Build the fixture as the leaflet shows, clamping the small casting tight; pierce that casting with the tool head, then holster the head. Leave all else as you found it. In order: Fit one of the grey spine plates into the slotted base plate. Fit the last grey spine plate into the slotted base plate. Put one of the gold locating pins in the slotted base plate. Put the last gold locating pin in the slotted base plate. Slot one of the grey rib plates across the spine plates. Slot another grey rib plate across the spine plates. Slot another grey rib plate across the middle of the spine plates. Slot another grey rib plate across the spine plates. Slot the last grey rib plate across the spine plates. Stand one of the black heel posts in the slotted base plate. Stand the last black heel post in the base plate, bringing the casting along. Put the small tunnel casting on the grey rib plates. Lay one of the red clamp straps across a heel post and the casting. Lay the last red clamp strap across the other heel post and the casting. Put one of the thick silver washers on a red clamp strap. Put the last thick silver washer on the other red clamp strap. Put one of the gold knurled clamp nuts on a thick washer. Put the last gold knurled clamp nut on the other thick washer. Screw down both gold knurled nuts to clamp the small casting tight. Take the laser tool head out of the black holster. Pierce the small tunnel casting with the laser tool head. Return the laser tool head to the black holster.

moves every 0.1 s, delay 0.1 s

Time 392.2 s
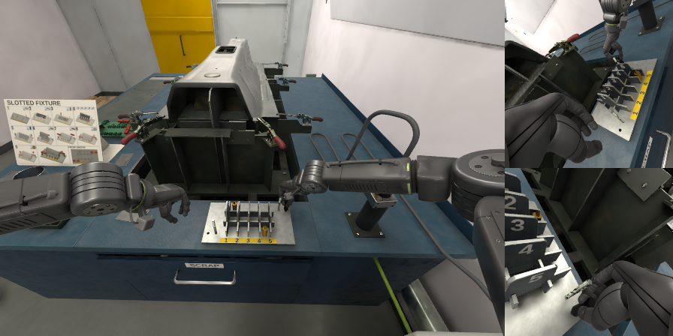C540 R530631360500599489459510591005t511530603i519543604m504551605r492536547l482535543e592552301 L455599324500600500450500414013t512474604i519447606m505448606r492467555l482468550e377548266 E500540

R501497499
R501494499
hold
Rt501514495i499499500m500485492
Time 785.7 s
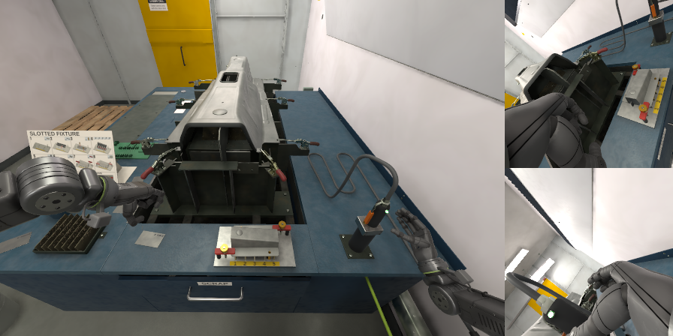C540 R611624337425475562565490575075t513495605i518583606m503583605r490585602l476584588e623585244 L438596324500600499450499413018t514482591i514439591m505464562r492466555l482467550e372550251 E500540

R481494513499486497500
R480493514499484497500
R479493514499484496500
R480493513499484496500
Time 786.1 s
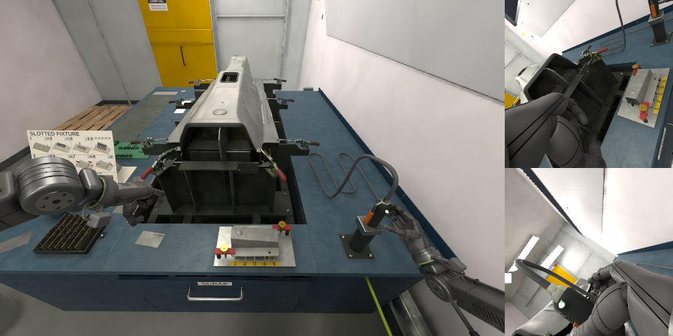C540 R604622341415478548551488585075t513495605i518584606m503583605r490585602l476584588e622586248 L438596324500600499450499413018t514482591i514439591m505464562r492466555l482467550e372550251 E500540

R480493512499485497500
R481494511500487498500
R482495508500489498500
R483495506500490499500
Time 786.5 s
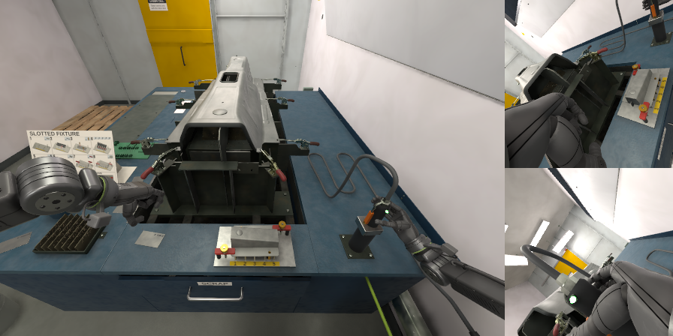C540 R597620345408481533536487592075t513495605i518584606m503583605r490585602l476584588e620587253 L438596324500600499450499413018t514482591i514439591m505464562r492466555l482467550e372550251 E500540

R484495504499491499500
R487496503499493499500
hold
hold
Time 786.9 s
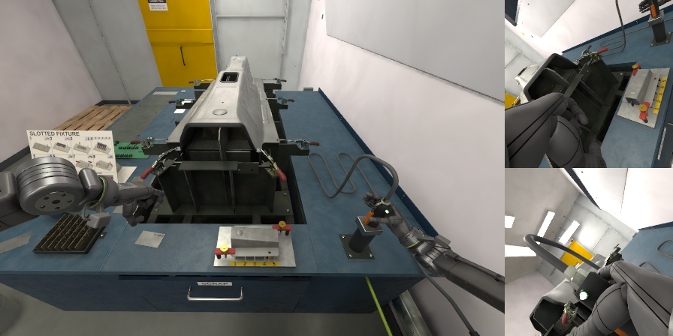C540 R593619346405482525527488595075t513495605i518584606m503583605r490585602l476584588e619587256 L438596324500600499450499413018t514482591i514439591m505464562r492466555l482467550e372550251 E500540

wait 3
R499499499
R498499499
hold
hold
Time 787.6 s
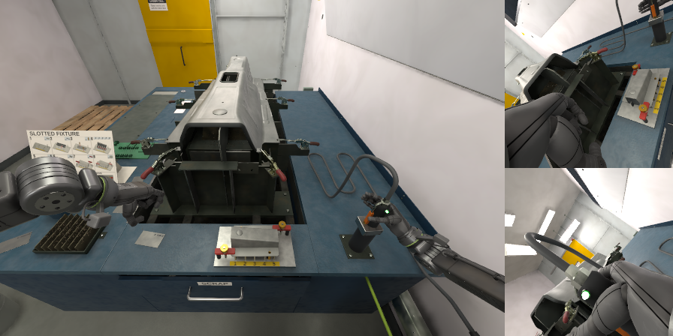C540 R592619346405482525527488595075t513495605i518584606m503583605r490585602l476584588e619587256 L438596324500600499450499413018t514482591i514439591m505464562r492466555l482467550e372550251 E500540

hold
Rt500503500i500497500m500497500r500498500
Rt500505500i500496500m500495500r500496500l500499501
Ri500496500
Rt500504500i500496500m500495500r500496500l500498501
Rt500504500i500496500m500495500r500496500l501500500
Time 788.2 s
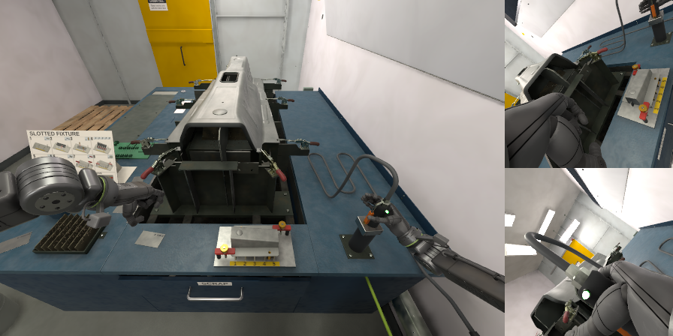C540 R592619346405482525527488595066t513500605i517579606m503579605r490581602l476582589e619587256 L438596324500600499450499413018t514482591i514439591m505464562r492466555l482467550e372550251 E500540

Rt500504500i500496500m500495500r500496500l500501500
Rt500504500i500496500m500495500r500496500
Rt500504500i500496500m500495500r500496500
Rt500504500i500496500m500495500r500496500l500501499
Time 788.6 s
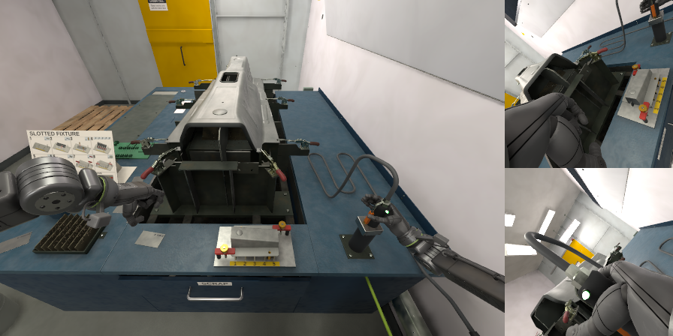C540 R592619346405482525527488595056t513505605i517574606m503572605r490576602l476583589e619587256 L438596324500600499450499413018t514482591i514439591m505464562r492466555l482467550e372550251 E500540

Rt500504500i500496500m500495500r500496500l500502499
Rt500504500i500496500m500495500r500496500l500503499
Rt500504500i500496500m500495500r500495500l500503499
Rt500504500i500496500m500495500r500495500l500502499
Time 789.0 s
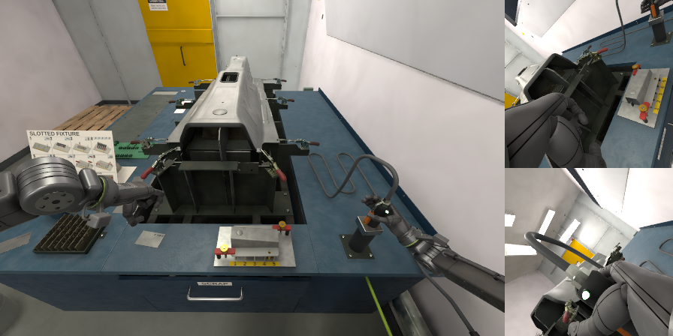C540 R592619346405482525527488595046t513509605i517569606m503566605r490571602l476585587e619587256 L438596324500600499450499413018t514482591i514439591m505464562r492466555l482467550e372550251 E500540

Rt500504500i500495500m500495500r500495500l500502499
Rt500504500i500495500m500495500r499495500
Rt500503500i500494500m500495500r499495500
Rt500504500i500494500m500495500r500495500
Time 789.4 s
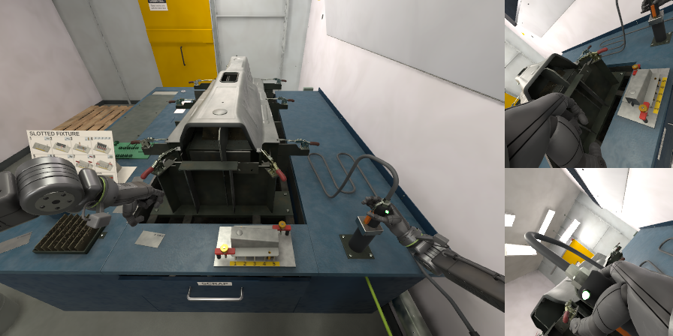C540 R592619346405482525527488595035t513514605i517563606m503560605r489565602l476587586e619587256 L438596324500600499450499413018t514482591i514439591m505464562r492466555l482467550e372550251 E500540

Ri500494500m500495500r500494500
Rt500504500i500494500m500495500r500494500
Rt500504500i500494500m500495500r500494500
Rt500504500i500494500m500495500r500494500
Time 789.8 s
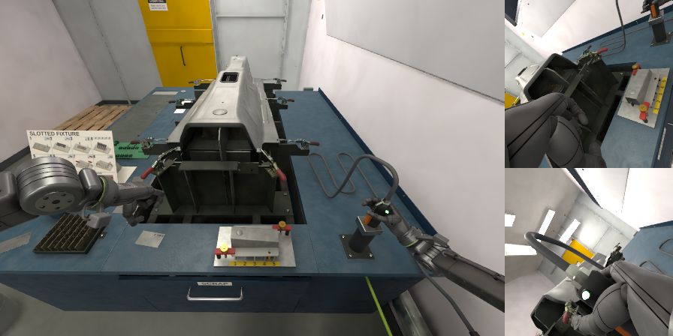C540 R592619346405482525527488595024t513518605i517556606m503554605r489557602l476587586e619587256 L438596324500600499450499413018t514482591i514439591m505464562r492466555l482467550e372550251 E500540

Rt500504500i500500499m500494500r500494500
Rt500504500m500494500r500494500
Rt500505500i500502500m500494500r500494500
Rt500504500m500494500r500494500
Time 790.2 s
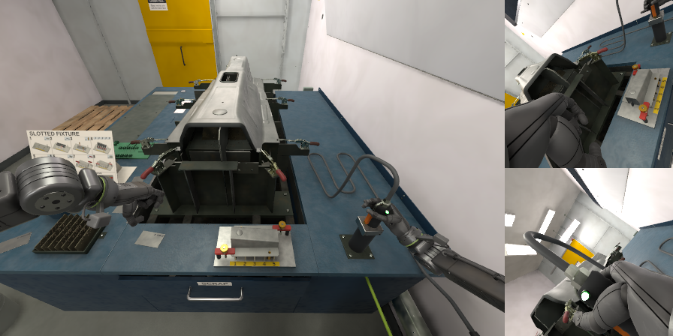C540 R592619346405482525527488596015t513522605i517554605m503547606r489550603l476587586e619587256 L438596324500600499450499413018t514482591i514439591m505464562r492466555l482467550e372550251 E500540

Rt500504500r500494500
Rt499505500r500495499
Rt499505500
Rt500505500i500501500
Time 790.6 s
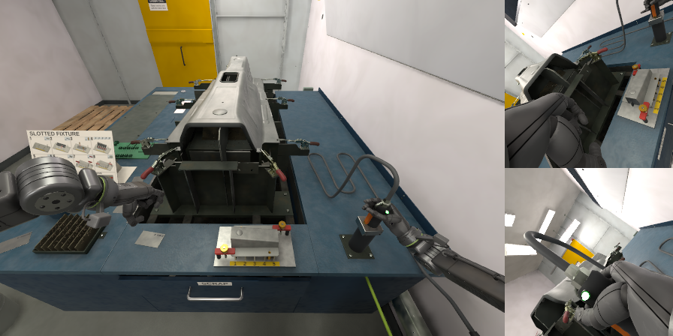C540 R592619346405482525527488595008t513528605i517555606m503542606r489543602l476587586e619587256 L438596324500600499450499413018t514482591i514439591m505464562r492466555l482467550e372550251 E500540

Rt501509496i500494498m500497498
Rt503525488i500485495m501492496r501497499l500499501
Rt505535477i499478490m501489493r501495498l500498501
Rt505532479i499482492m501489493r501493497
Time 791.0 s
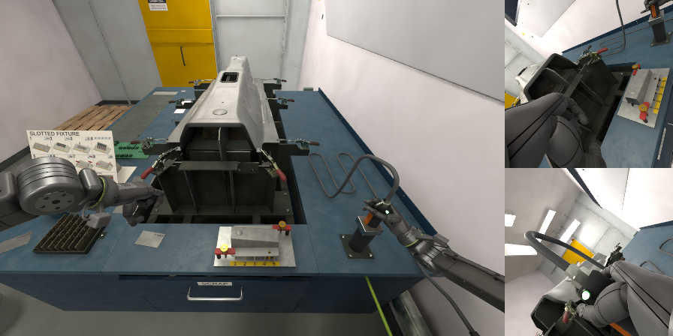C540 R592619346405482525527488595000t514537601i517548603m504538604r490542602l476586587e619587256 L438596324500600499450499413018t514482591i514439591m505464562r492466555l482467550e372550251 E500540

Rt503527483r501494497
R500500499500500501500i502486495m500494497
Rl500501500
Rm500496498r500498499
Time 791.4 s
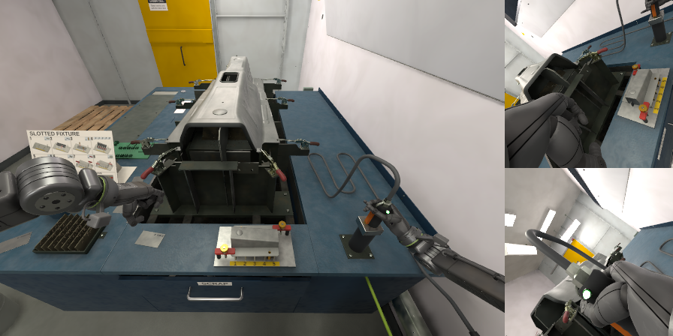C540 R592619346405482525527488595000t515538601i520545602m504534601r491538599l476585587e619587256 L438596324500600499450499413018t514482591i514439591m505464562r492466555l482467550e372550251 E500540

Rt502528482i495490495
Rm500498499l500498501
hold
R499499499t503527483i497489495r501498499l501498501
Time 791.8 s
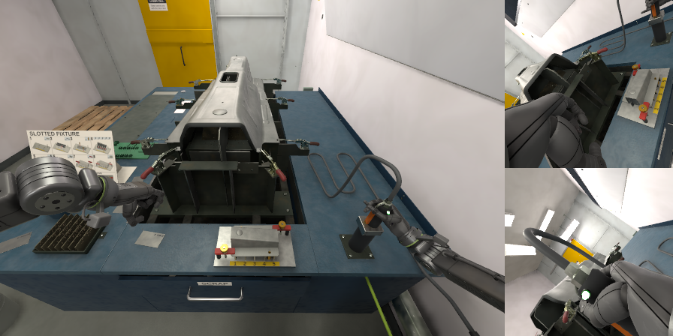C540 R593619346405482525527488595000t514538600i519545602m504534601r490538599l476584588e619587256 L438596324500600499450499413018t514482591i514439591m505464562r492466555l482467550e372550251 E500540

R498499499
hold
hold
hold
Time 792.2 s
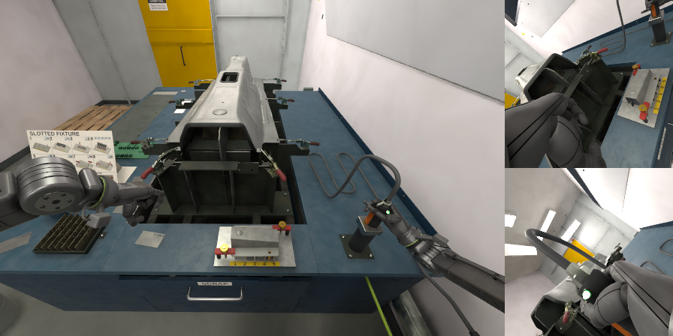C540 R592619346405482525527487595000t514538600i516546602m504534601r491537599l477583589e619587256 L438596324500600499450499413018t514482591i514439591m505464562r492466555l482467550e372550251 E500540

Rt503527484i501487495m500499500r500499499l501501499
hold
R500499499
hold
Ri496489495
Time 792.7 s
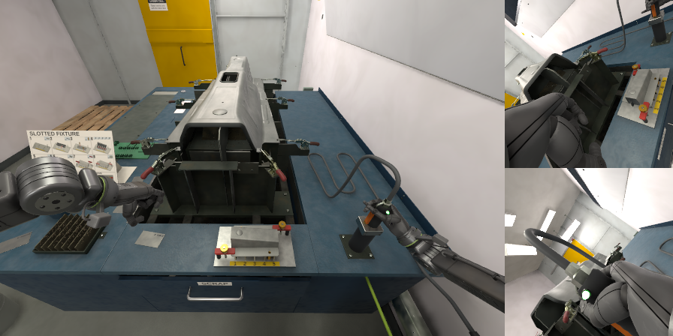C540 R592619346405482525527488595000t514538600i520545602m504534602r491537598l478581589e619587256 L438596324500600499450499413018t514482591i514439591m505464562r492466555l482467550e372550251 E500540

hold
Rt502526485r500500501l499503498
hold
hold
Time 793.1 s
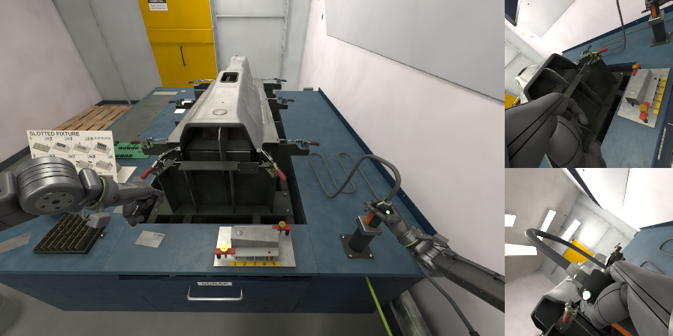C540 R592619346405482525527487595000t513538600i515546602m504534602r491538599l477581589e619587256 L438596324500600499450499413018t514482591i514439591m505464562r492466555l482467550e372550251 E500540

Ri502487495m500499500r500498499l500505498
hold
R500500498i500488495r500497499l500505497
Rt502525486i496490496r500498499l500505497
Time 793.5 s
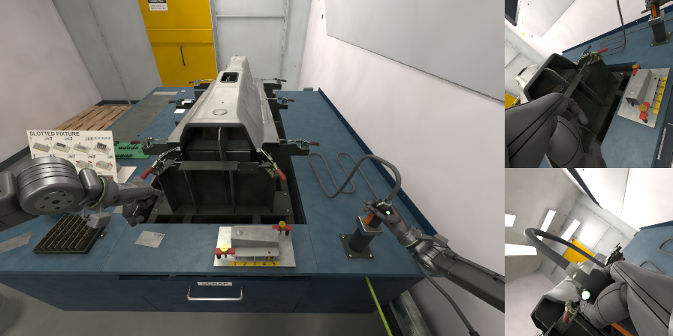C540 R592619346405482525527488595000t514538600i522545602m504534602r490538599l477584588e619587256 L438596324500600499450499413018t514482591i514439591m505464562r492466555l482467550e372550251 E500540

hold
Rl500505497
Ri498488495r501499500l500505497
Rt502526485i498487494m501497498r501497499l499497502
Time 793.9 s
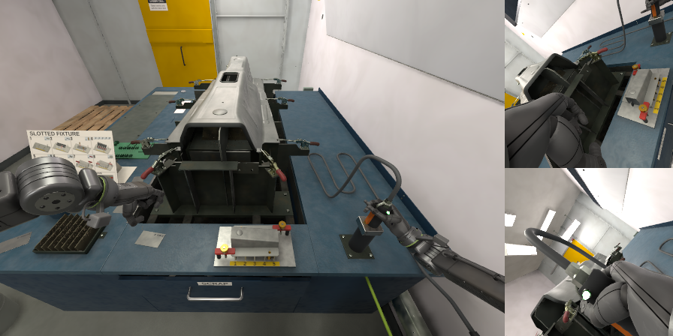C540 R592619346405482525527487595000t514538600i518546603m503535602r490537599l477589585e619587256 L438596324500600499450499413018t514482591i514439591m505464562r492466555l482467550e372550251 E500540

Rr501497498l499497502
Lt503498501i499498502m500500501
Ri503486493l501498501 Lt520488503i499484506m499501513r500500504l500500501
Lt536471497i501462503m498476538r499492529l500500514
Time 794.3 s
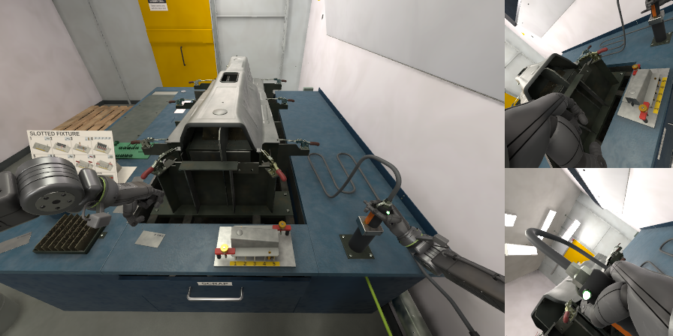C540 R592619346405482525527487595000t513538600i514546602m504534602r491536598l476585587e619587256 L438596324500600499450499413017t520479592i513434594m505464566r492466556l482467550e372550251 E500540

Rr500499500 Lt538456485i504453494m498432537r495457545l494481534
Lt520449473i506459484m499414511r494421526l485445530
Lt499457473i508478486m500435488r495426501l485435509
Lt489473481m501472485r498457485l488453490
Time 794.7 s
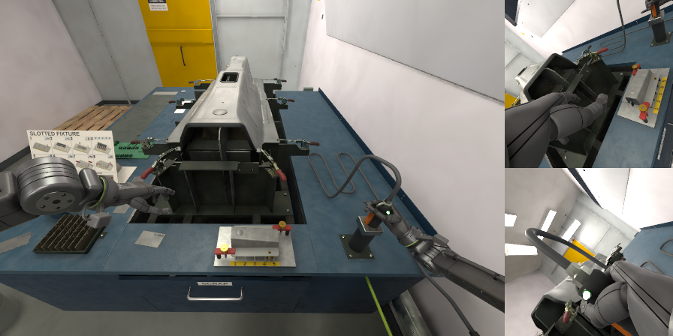C540 R592619346405482525527487595000t513538600i514545602m504534602r491537599l477584588e619587256 L438596324500600499450499413030t558425570i519382584m503383596r486397596l469420587e372550251 E500540

Rt503525485i502487494 Lt494489491i504499499m500494495r500488493l497485492
Rt502525485r500498499l500499500 Lt495500503i502505506m500521512r501505503l498497497
Rt502524484i502489494 Lt494509511i502516514m500567510r503545514l502515509
Ri502488494l500501500 Lt486515515i502521516m501586476r505578491l510551505
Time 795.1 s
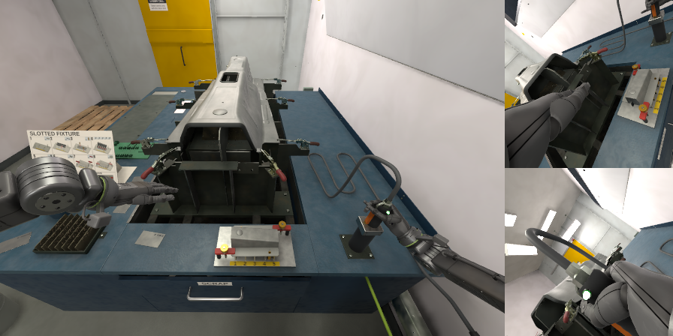C540 R592619346405482525527487595000t513538600i515546602m504534602r490537599l476583588e619587256 L438596324500600499450499413009t548417567i523386589m503404605r487399597l466406580e372550251 E500540

Rt501523485l501488504 Lt481515512i502515510m501563453r505571458l516564478
Rt501522486 Lt484512508i501509505m501524457r503537449l512546460
Rt501521486l501496502 Lt490506503i499508503m500503481l507515465
Rl500501500 Lt497503500i499506503m500500494l502500485
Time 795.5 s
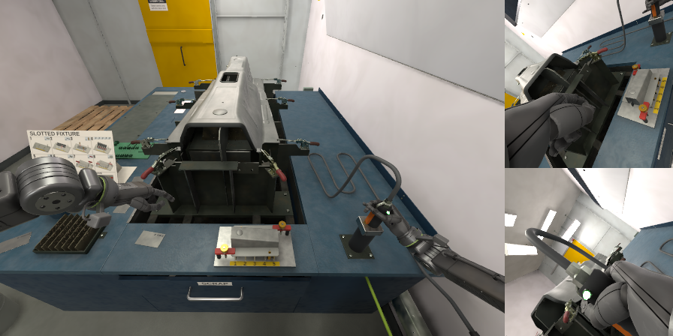C540 R592619346405482525527487595000t513538599i514545602m504534602r490537599l477574592e619587256 L438596324500600499450499413000t528433580i525404600m505467558r492469552l481469550e372550251 E500540

Rt501520487i503489494l500503499 Lm500499496l501499496
R500494499i503488494m501498499l500501500 Ll500499498
R500484499t500521488i501489495 Lt500501500m500500498l500500499
R500473499i498495499l501501500
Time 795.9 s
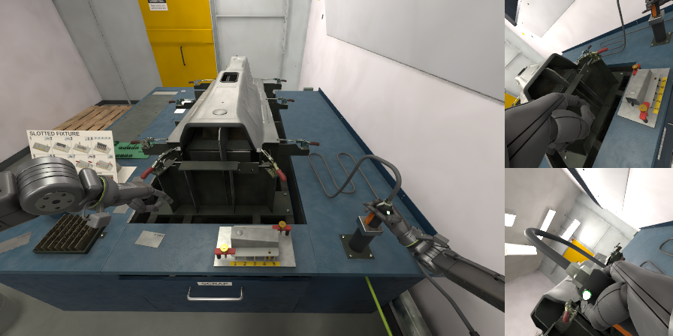C540 R592619346405482525527488596000t513538599i520543601m504534601r490536598l476577591e620586255 L438596323500600499450499413000t528434579i524407602m505466554r492468550l481468546e372550251 E500540

R499465498t500522489i497497500l502501499
R498462497i499491496l501504498
R498459498501500500500i499489495m501498500r500499500
R499455499501501501500i499488495
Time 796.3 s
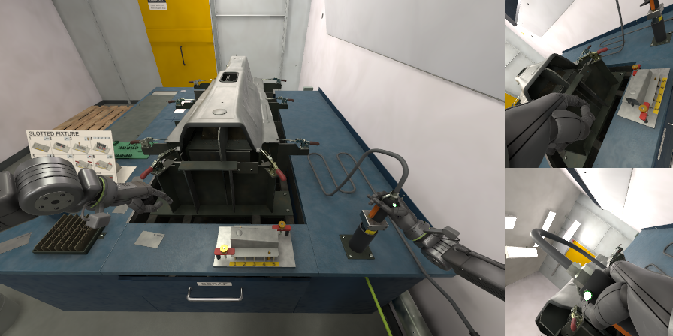C540 R592607346405481525527488595000t513538600i518545602m504535602r490536598l477578591e623579251 L438596323500600499450499413000t528434579i524408602m505466554r492468550l481469546e372550251 E500540

R501448500501502503500t501522488i499489496m500498499l500504498
R502442500502502505500t499525486i499487494m500494495r500501501l500497501
R503438500502502505500i499485493m500494495
R494442500502502505500i501484492m501495497
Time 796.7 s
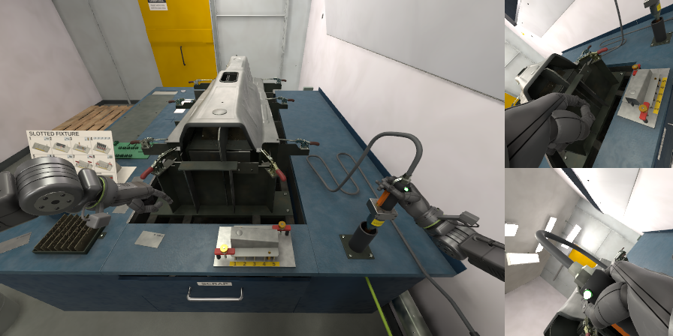C540 R593589346407475527530489595000t513539600i516546602m504534602r490537599l477574592e627570247 L438596323500600499450499413000t528434579i524408602m505466554r492468550l481469546e372550251 E500540

R477450500502502505500m501496497l500499500
R458465499502502504500t501524487i499488494m500497498l499502499
R443479498501501503500t501525486i500486493m501496497l501500500
R434490498t501524487i499487494m500497498l500503499 L499500499501501499500
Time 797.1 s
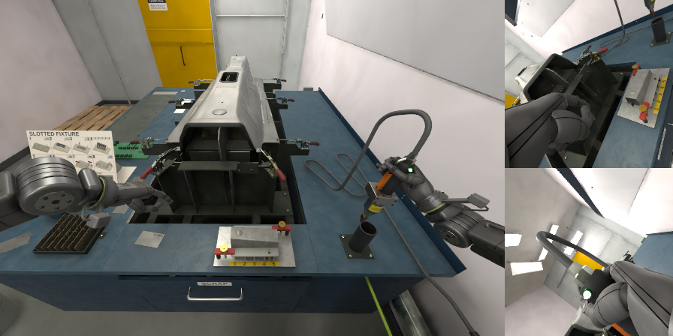C540 R583576347409469529533489594000t513538600i519544602m504534602r490537600l476572592e628566246 L438596323500600499450499413000t528434579i524408602m505466554r492468550l481469546e372550251 E500540

R431496497501499501500i498491496m500498499r501497498e494519514 L500501499
R430497497501499501500i498490496m500497499r500499500 L506504502505501498500
R430497497i497491497m500498499r500498499 L515510507510502495500
R429498497i499488495 L524515513515503492500
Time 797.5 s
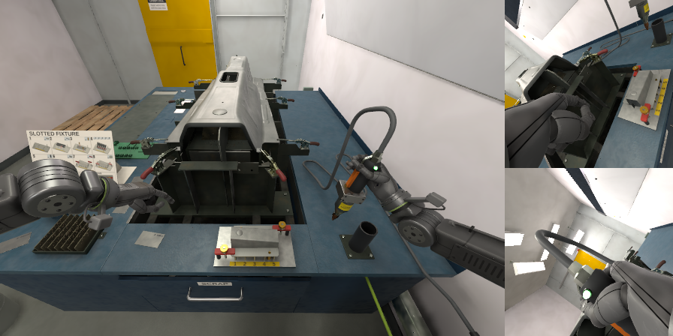C540 R560575347410467528533490594000t514538600i517546603m505535602r490536599l477573592e625574251 L440598325502600504449505414000t528434579i524408602m505466554r492468550l481469546e372550251 E500540

R429498497500500501500i499486493m500496497l501500500 L530519516518505490500
R430498498 L533521518520505489500
R430497498501499501500i496491497m500497499l500502499e468543529 L535522518521506489500
R429497497i495496499m500499500e465538532 L536523517521506488500
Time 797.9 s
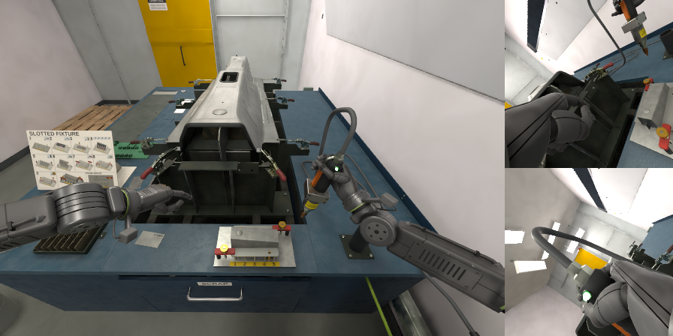C540 R537575347411465528533491594000t513539600i521544602m504533601r490535599l477573592e617589259 L451605332514596525447529420000t528434579i524408602m505466554r492468550l481469546e374552258 E500540

R429497497501499501500t501524487i496493498e461533535 L536523516521506488500
R431500497i498486494r501499499l501500500 L538523516520506488500
R435504497i499485493l500503499 L540522517520506488500
R445512497500500500500 L540520515518505489500
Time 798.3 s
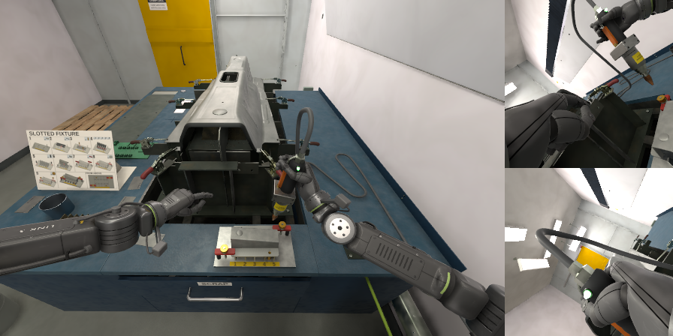C540 R514576347411463527533491594000t513539600i515546603m503534602r491535598l477572592e604600270 L464613339528585544447552434000t528434579i524408602m505466554r492468550l481469546e378563268 E500540

R461519497i501484492r500499499 L539517511515504491500
R477527498t502525485i502483491m501497497r499503502l501500500 L537512507511502493500e521535521
R489531498t502524487i501485493m501499499r500500499l499502499 L537508503507501496500
R496531498t502523487i499488496r500498499 L536505501504501498500
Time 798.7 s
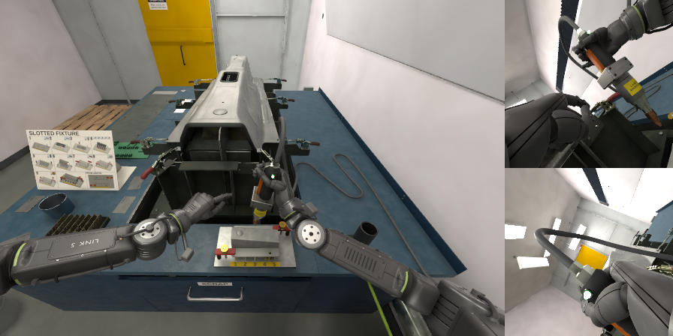C540 R504584347412462528533492594000t513539600i519545602m504534602r491536599l477573592e595608272 L478617343537575554449565444000t528434579i524408602m505466554r492468550l481469546e386576275 E500540

R499527498i498491497m500499500l499503499 L535503499
R499519498 L528501499
Ri498488495l500503499 L517500498
hold
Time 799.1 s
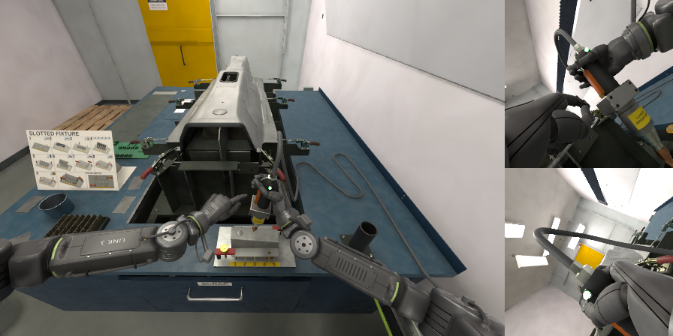C540 R503593347412462528533492594000t513539600i519546603m504535602r491534597l476574592e593610270 L487618344538574555449566445000t528434579i524408602m505466554r492468550l481469546e391580281 E500540

R499498498
Rt502524486i498487494r501497498l501499500
hold
L501500499
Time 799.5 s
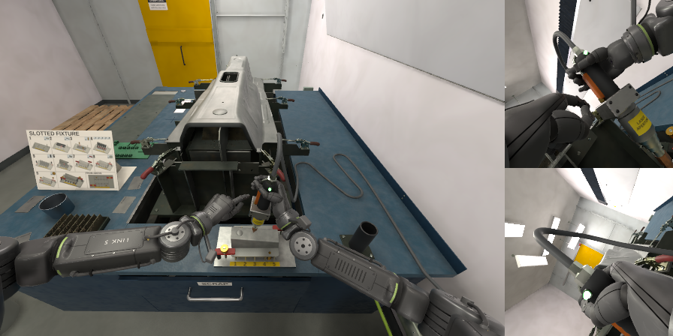C540 R503593347412463528533492594000t513539600i518546602m504535602r491532596l477572593e593610270 L488618344538574555449566445000t528434579i524408602m505466554r492468550l481469546e392580281 E500540

R499498499501498498500 L506504499
R499499499501496497500t502523487r500501501l499504499 L511507498501499499500
R499500499500495496500t502524486r500499500l500502499 L512508498
R499500498500495496500t502523487i498488495r500499500l500503499 L509507498
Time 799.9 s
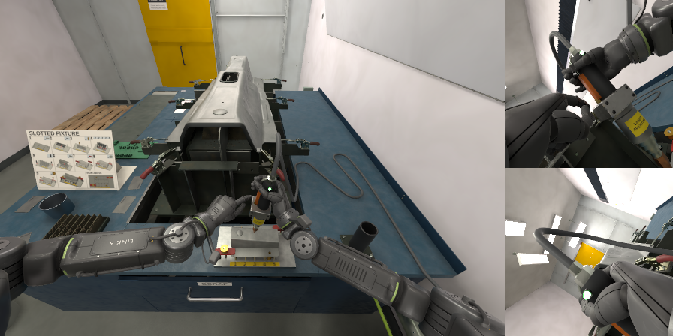C540 R503593347410464525530491595000t513539600i518545602m504535602r491533597l476573592e594609270 L491620344538574556450567445000t528434579i524408602m505466554r492468550l481469546e394583283 E500540

R499500498500495496500
R499500498501495496500t502524486i499487494r500502500l501501500 L502501498
R499500499501495496500i501485493
R499500499500494497500
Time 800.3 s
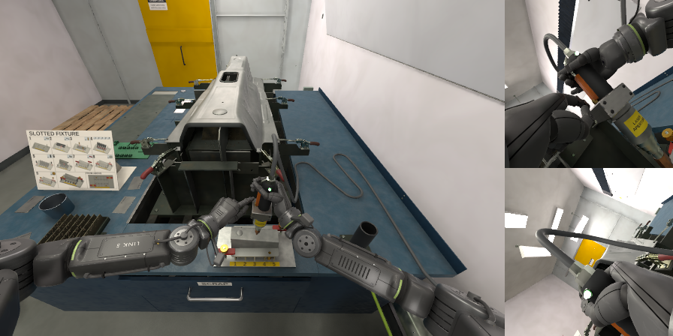C540 R503594347408468520524490596000t513539600i515546602m504535602r491534597l476572593e595607271 L492622344538574556450567445000t528434579i524408602m505466554r492468550l481469546e395584283 E500540

R498501498500494496500r501496497
R499500498500495496500
R499499498t502523487m500500501r501497498l500502499
hold
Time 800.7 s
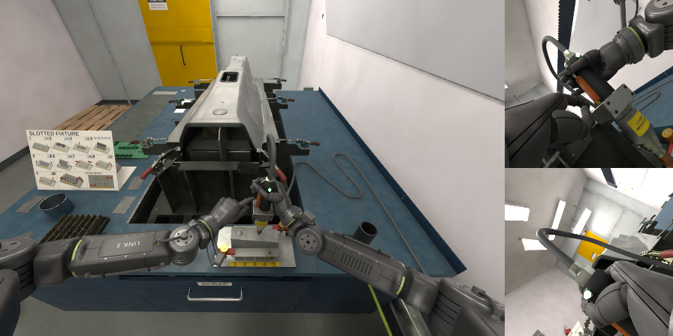C540 R502596346406471515518490598000t513539600i516546602m504535603r492531595l476573592e597605273 L492622343538574556450567445000t528434579i524408602m505466554r492468550l481469546e395584283 E500540

R499497498501499499500t502524486m500499499l501500500
Rm501498499r500501501
hold
Rr500498499
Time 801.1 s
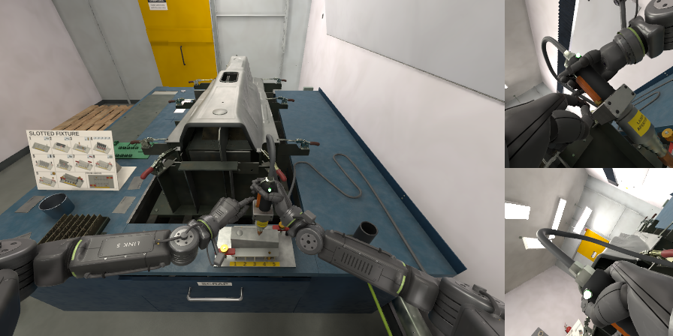C540 R502595346405471514518489598000t513539600i516546602m505535603r492532595l476572593e597605273 L492622344538574556450567445000t528434579i524408602m505466554r492468550l481469546e395584283 E500540

Rm500497498r500499499
hold
R499497498 L500499498
Rt499524487m500495496r500501500
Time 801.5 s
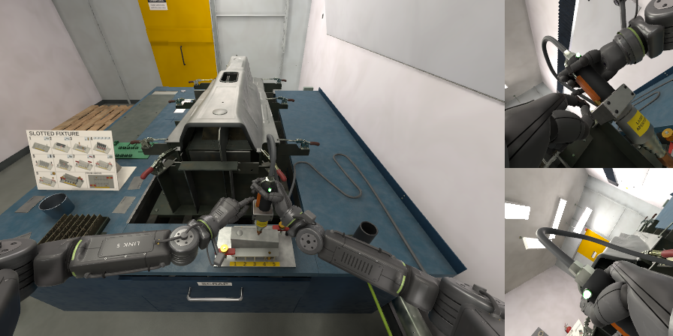C540 R502595346405471514518489598000t514539600i516546602m505535602r492532595l477572593e597605273 L492622344538574556450567445000t528434579i524408602m505466554r492468550l481469546e395584283 E500540

R499496498501499498500t499523487i501486494m500492494r500502501
L500498498
Ri500487495m501495496r500502501l499501500
Rt501523488i498490496
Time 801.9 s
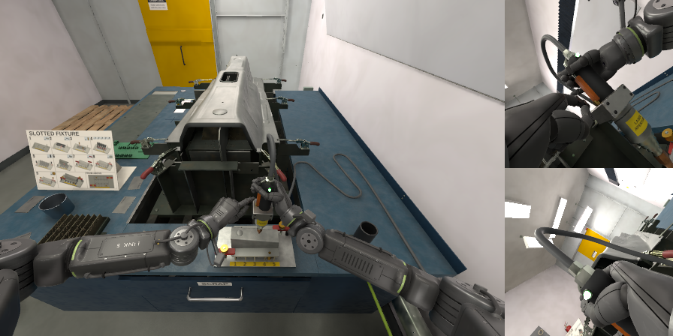C540 R502595346405471513517489598000t513539600i519546602m504532600r492534596l477573592e597604273 L492621343538574556450567445000t528434579i524408602m505466554r492468550l481469546e395584283 E500540

L500499498
R500498498t501524486i499485493m501495495r499507504l501500500
R499500498
R499502498t501523487i498487494m500496498l500501500
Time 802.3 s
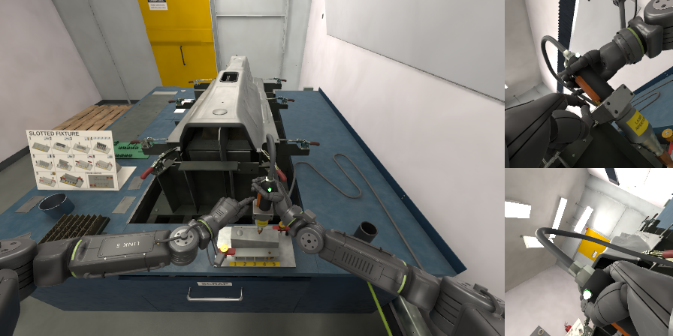C540 R502595346405471513517489598000t513539600i521544602m504531598r491539599l477573592e597604273 L492621343538574556450567445000t528434579i524408602m505466554r492468550l481469546e395584283 E500540

R499503498i496494498
R500503498
R500503498i500486494m500496497l501499500
R499504498
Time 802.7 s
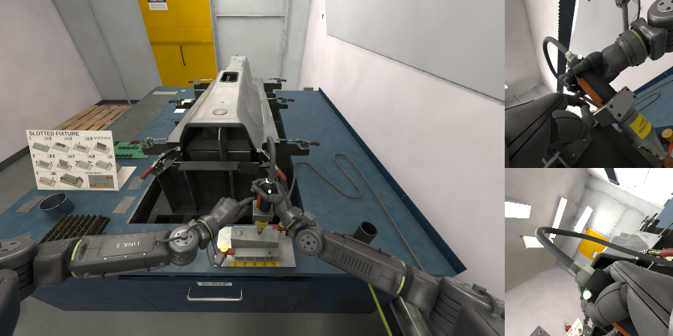C540 R502597346405471513517489598000t513539600i518546603m504531599r491541600l476573592e597604273 L492621343538574556450567445000t528434579i524408602m505466554r492468550l481469546e395584283 E500540

R499505499
hold
R499504500500500500500
R499503499
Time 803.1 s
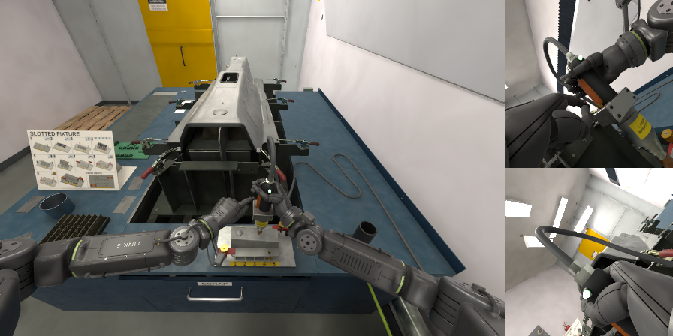C540 R502597347405472513517488598000t513539600i518546602m504531599r491541600l477573592e597604274 L492621344538574556450567445000t528434579i524408602m505466554r492468550l481469546e395584284 E500540

hold
R499502498
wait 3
L502500499
R499501498 L504500499
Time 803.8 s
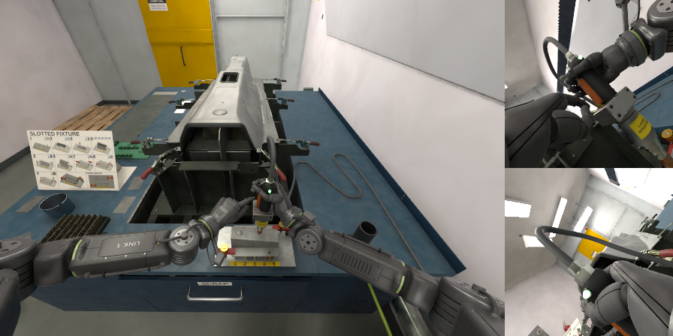C540 R502597347405472514517488598000t513539600i518546602m504531599r491541600l477573592e597605274 L492621344538574556450567445000t528434579i524408602m505466554r492468550l481469546e395584284 E500540

L506501500
L506501500
L506501500e505498507
L506501499e505498507
